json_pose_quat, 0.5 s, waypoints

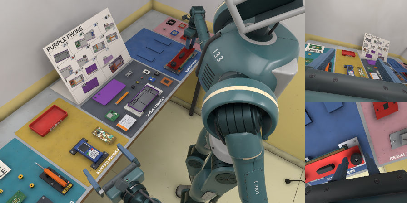R 206 -619 55, 1 -1 -100, -49 -87 1, 43. L 380 309 269, 80 -59 -7, -58 -80 12, 110. Base. Camera 197 677 993, 10 -65 -75, -97 -22 6
{"right": {"position": [0.206, -0.619, 0.055], "rotation": [0.005, 0.967, -0.255, 0.006], "gripper": 0.043}, "left": {"position": [0.380, 0.309, 0.269], "rotation": [0.250, 0.707, -0.187, 0.634], "gripper": 0.110}, "base": [0.000, 0.000, 0.000]}

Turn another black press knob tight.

{"right": {"rotation": [0.000, 0.944, 0.330, 0.009]}, "left": {"position": [0.379, 0.309, 0.269]}}
